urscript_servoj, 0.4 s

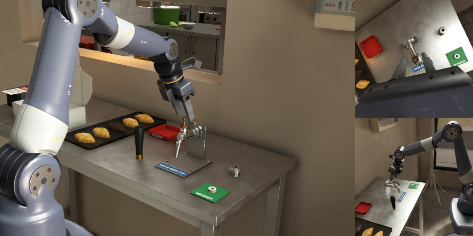R joints 9 28 80 -7 48 -161, 594 -103 173, 38 -15 -91, -40 -92 -1, 42. Torso joints 483. Base. Camera -499 -627 576, 85 42 -33, 46 -89 3
servoj([0.1518, 0.4938, 1.4044, -0.1288, 0.8361, -2.8183])
rq_move(158)
set_torso([0.483])
set_base([0.000, 0.000, 0.0000])

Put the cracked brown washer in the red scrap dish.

servoj([0.1526, 0.5266, 1.4425, -0.1374, 0.7664, -2.8066])
set_base([0.000, 0.000, -0.0001])
